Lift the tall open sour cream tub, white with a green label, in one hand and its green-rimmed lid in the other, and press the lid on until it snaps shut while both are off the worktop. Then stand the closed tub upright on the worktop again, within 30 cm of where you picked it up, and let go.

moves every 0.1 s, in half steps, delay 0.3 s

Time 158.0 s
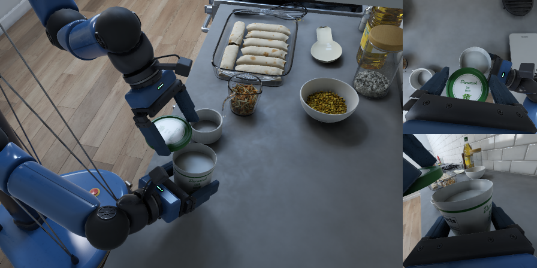C548 R494661368569526568570500429082e386637371 L486638371538589476446500416093e419617444

hold
L499500502
hold
hold
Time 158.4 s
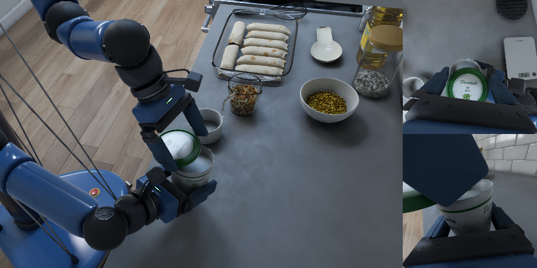C548 R493661369568526568571500429082e386637371 L489638364538589475445500416093e421612440

hold
R498496499
hold
hold
hold
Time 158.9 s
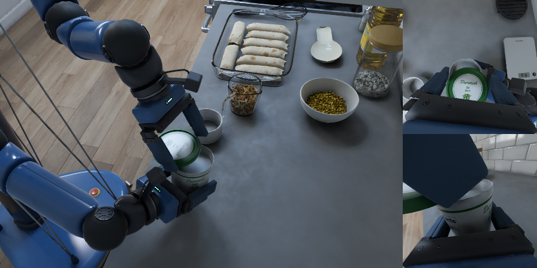C548 R493661368568526568571500429082e386637371 L489639364538589475445500416093e421612440

L511500494500500503500
L522502487
L527502484499500504500
L526502486499500504500
L516500490500500503500
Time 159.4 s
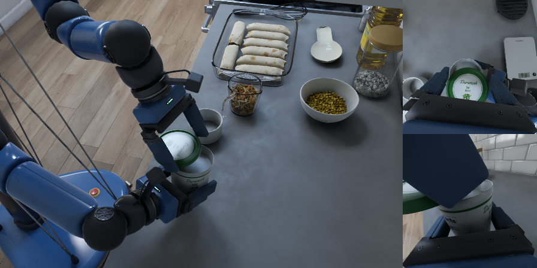C548 R493661368568526568571500429082e386637371 L490639364537589475445500416093e422610439

L507498495
L501500498
L499506502
L499510502
